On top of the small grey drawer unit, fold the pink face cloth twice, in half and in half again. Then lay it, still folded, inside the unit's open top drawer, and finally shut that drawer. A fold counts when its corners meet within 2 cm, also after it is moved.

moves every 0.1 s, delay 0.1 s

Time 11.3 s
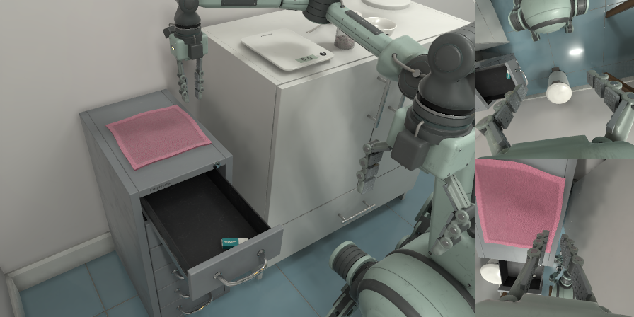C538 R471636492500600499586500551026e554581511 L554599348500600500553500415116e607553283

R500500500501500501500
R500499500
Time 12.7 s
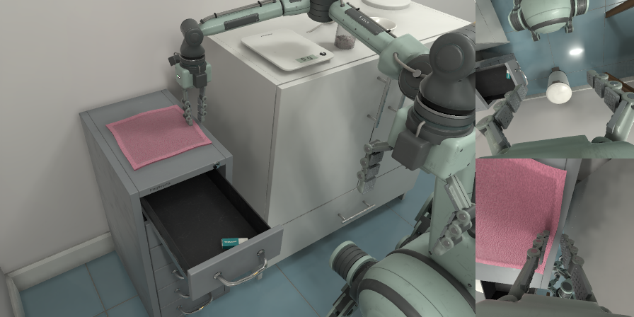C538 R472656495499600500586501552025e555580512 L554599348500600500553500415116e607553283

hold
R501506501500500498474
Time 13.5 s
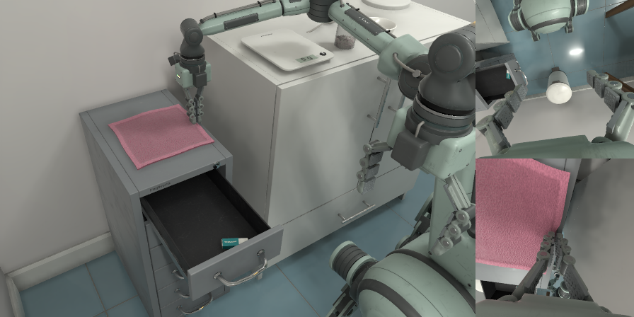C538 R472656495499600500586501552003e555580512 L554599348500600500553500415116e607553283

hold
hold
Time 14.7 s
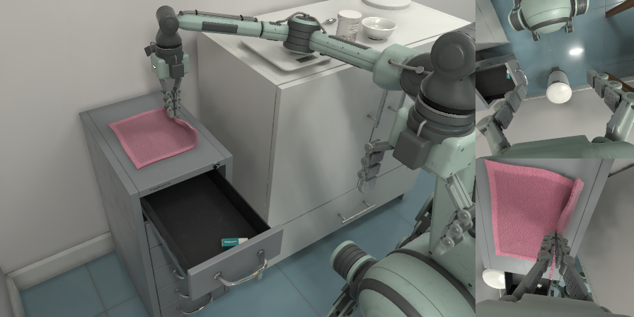C538 R458647488498600499585502552002e542600505 L554599348500600500553500415116e607553283

hold
R499502499
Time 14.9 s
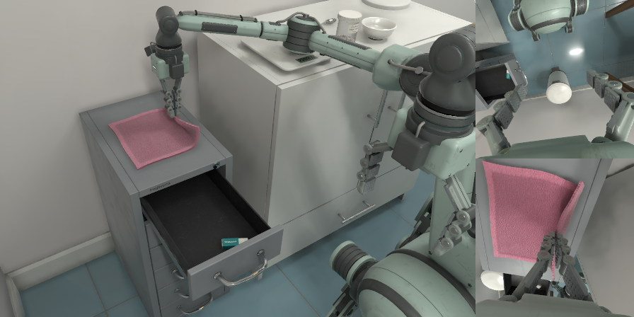C538 R459646489498600500585502552002e542600505 L554599348500600500553500415116e607553283

hold
L499500501
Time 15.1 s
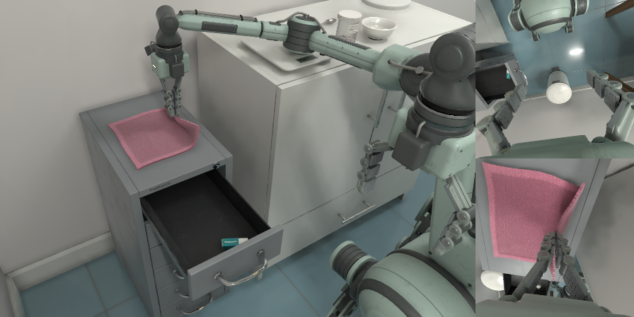C538 R459646489498600500585501552002e542600505 L554599348500600500553500415116e607553283

R499502500500500500500
hold
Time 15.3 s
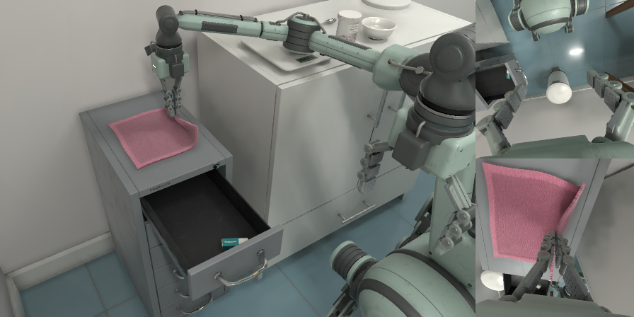C538 R459646489498600500585501552002e542600505 L554599348500600500553500415116e607553283

hold
hold
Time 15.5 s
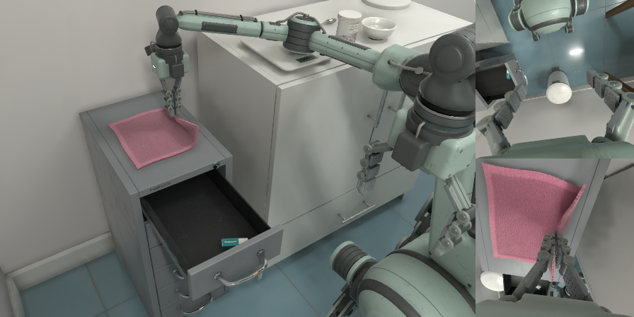C538 R459646489498600500585501552002e542600505 L554599348500600500553500415116e607553283

hold
hold
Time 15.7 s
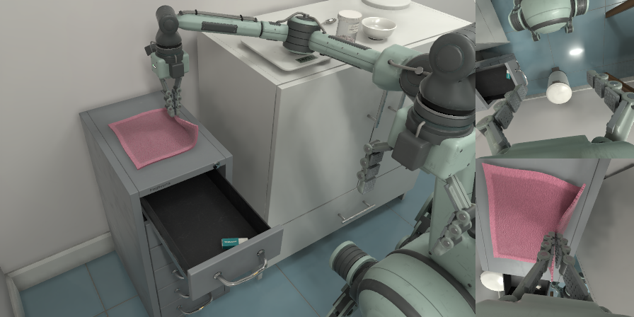C538 R459646489498600500585501552002e542600505 L554599348500600500553500415116e607553283

R501502500497500504500
R502502499494499507500
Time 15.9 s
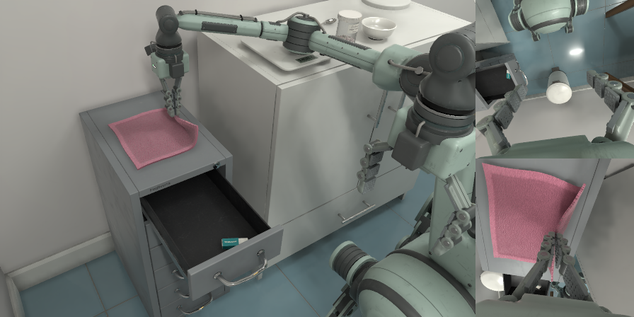C538 R459647489496600499585504552002e544597506 L554599348500600500553500415116e607553283

R503498499493499509500
R502498499494500508500
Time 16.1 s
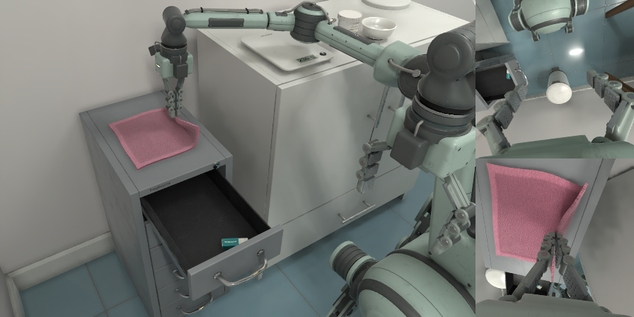C538 R459647489491600495585510553002e546593508 L554599348500600500553500415116e607553283

R501500500496500504500
R501500500498500501500
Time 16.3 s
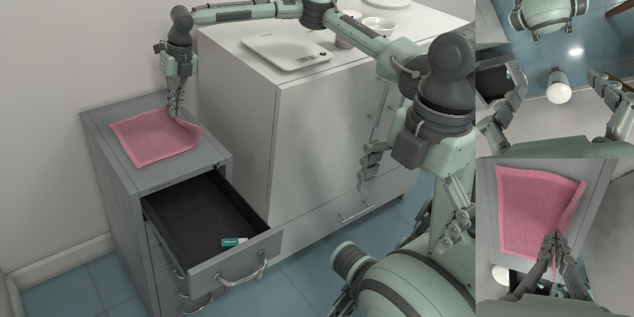C538 R459647489486599492584516552002e551585511 L554599348500600500553500415116e607553283

hold
R500500500
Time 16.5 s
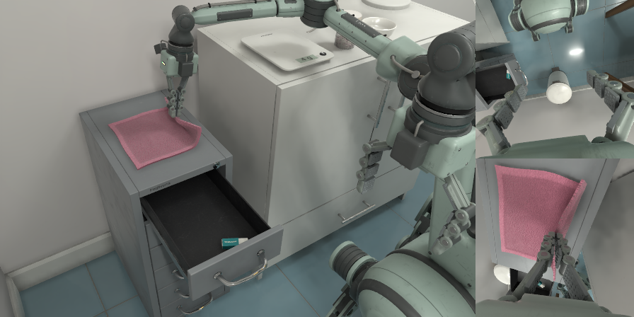C538 R460646489485599491584517552002e552583511 L554599348500600500553500415116e607553283

hold
hold
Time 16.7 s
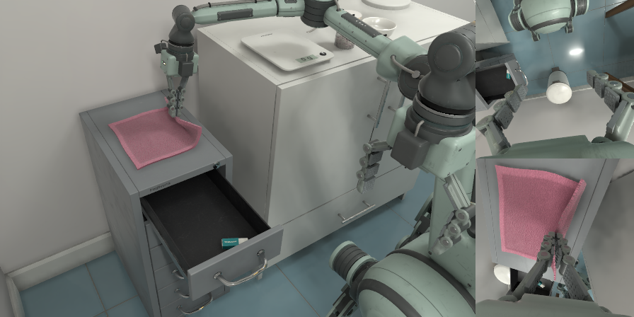C538 R460647489486599491584517552002e552584511 L554599348500600500553500415116e607553283

Re500495499
Re500488498
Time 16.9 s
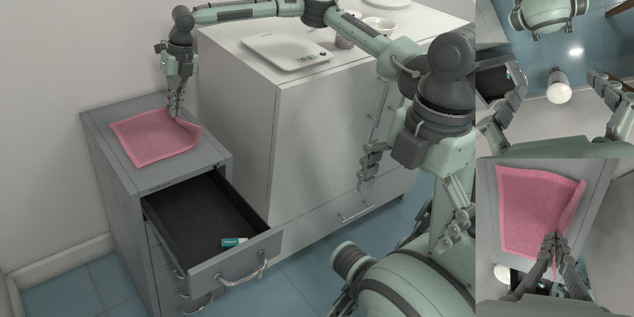C538 R459647489486599491584517552002e552584511 L554599348500600500553500415116e607553283

Re500483497
Re499479495
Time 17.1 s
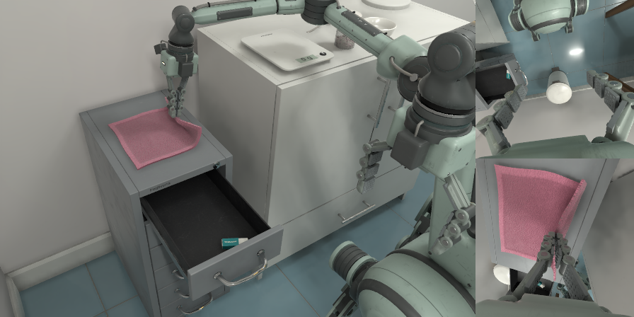C538 R460647489486599491584517552002e552579510 L554599348500600500553500415116e607552283

Re500478494
Re499476492
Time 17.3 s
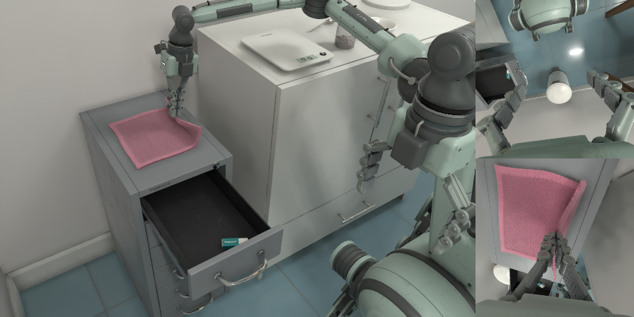C538 R460647489486599491584517552002e552577509 L554599348500600500553500415116e607553283

Re498475490
Re497476489
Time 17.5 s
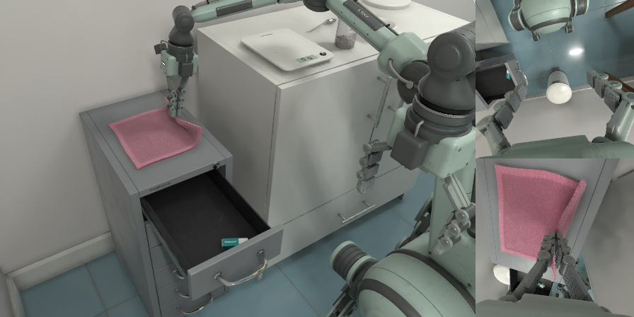C538 R460647489486599491584517552002e551569506 L554599348500600500553500415116e607553283

Re497475487
Re496476486
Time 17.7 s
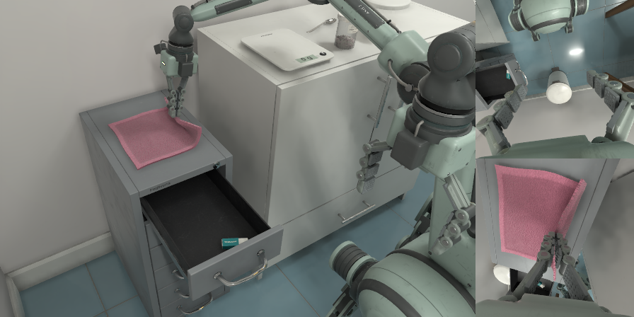C538 R459647489486599491584517552002e550566505 L554599348500600500553500415116e607553283

Re496478485
hold
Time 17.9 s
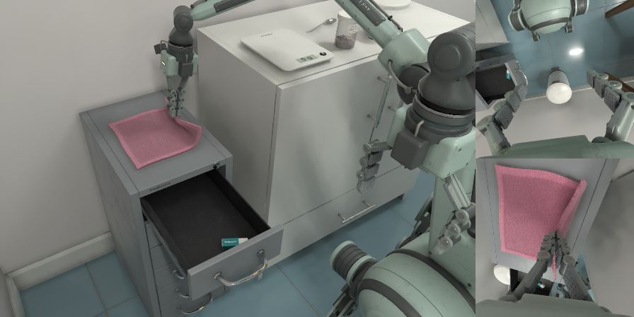C538 R460647489486599491584517552002e549561502 L554599348500600500553500415116e607553283

hold
hold
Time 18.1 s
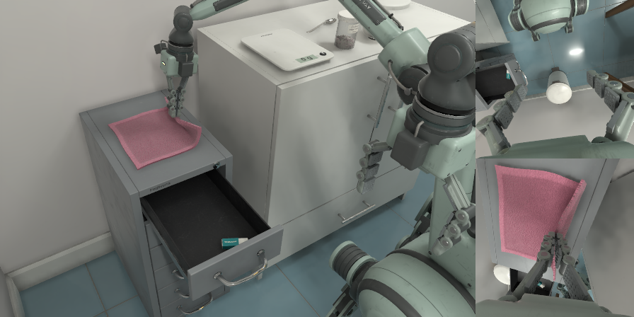C538 R460647489486599491584517552002e549558500 L554599348500600500553500415116e607553283

hold
hold
R490501493501500499500e488502491
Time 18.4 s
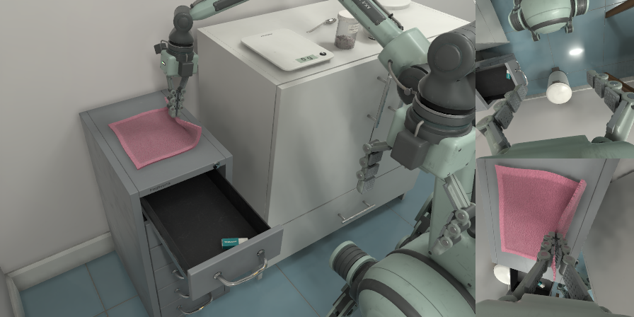C538 R460647489486599491584517552002e549558500 L554599348500600500553500415116e607553283

R480501486502500498500
R473499482501500499500
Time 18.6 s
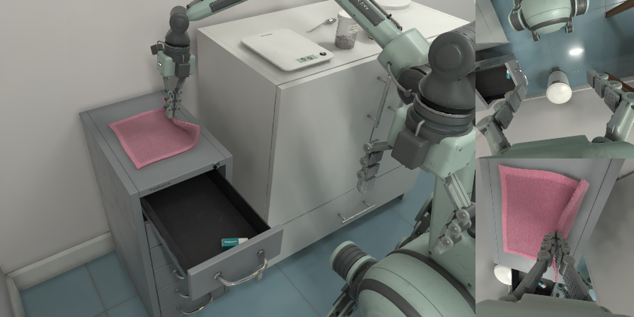C538 R456647487487599492584515552002e546558498 L554599348500600500553500415116e607553283

R468496480499500502500
R466495479497500504500e478507480
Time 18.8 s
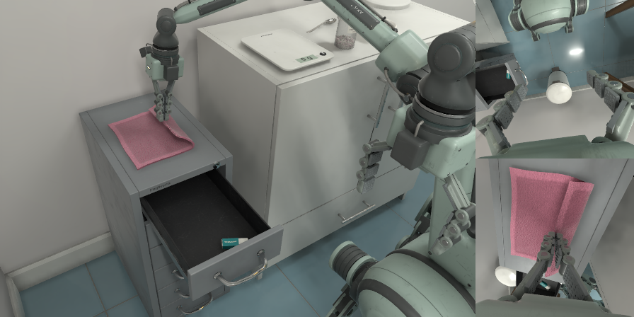C538 R448646482487599492584515552002e538562492 L554599348500600500553500415116e607553283

R465496479497500506500e480505479
R466499480497500506500e480508479
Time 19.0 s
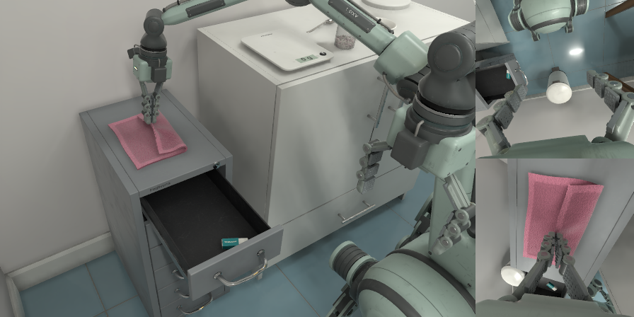C538 R443645479485598490584518552002e535562490 L554599348500600500553500415116e607553283

R469504482497500504500
R474510485498500503500
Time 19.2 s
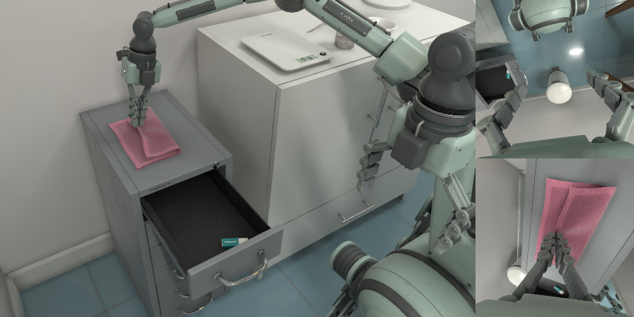C538 R434646474482598488583522551002e528566482 L554599348500600500553500415116e607553283

R479513488499500503500
R485514492
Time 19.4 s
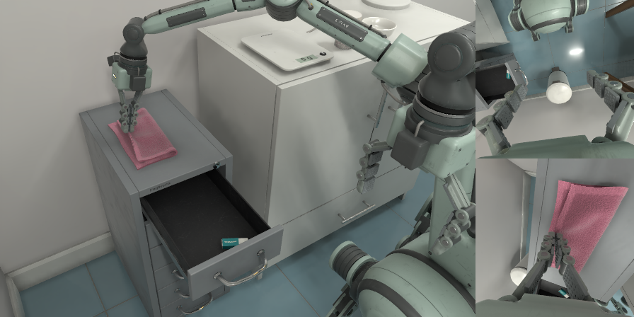C538 R429649471480597487583524551002e524569478 L554599348500600500553500415116e607553283

R490512495
R495507497
